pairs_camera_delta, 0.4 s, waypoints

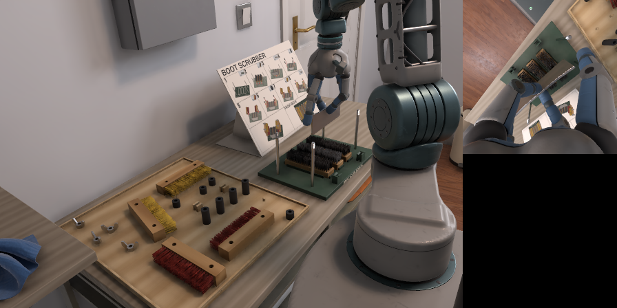R 253 -124 1013, 8 87 48, -75 -27 61, 0, tips 0 -8 156, 97 0 156, 0 9 157, -97 0 156. Base. Camera 584, -8 -88 -47

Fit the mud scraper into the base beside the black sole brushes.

position x=+60 y=+43 z=-14 rotation rx=-0.4 ry=+0.2 rz=-0.1 grip=+1 thumb thumb_x=+0 thumb_y=+13 thumb_z=-7 index index_x=+0 index_y=+0 index_z=+0 middle middle_x=+0 middle_y=-21 middle_z=-14 ring ring_x=+0 ring_y=+0 ring_z=+0
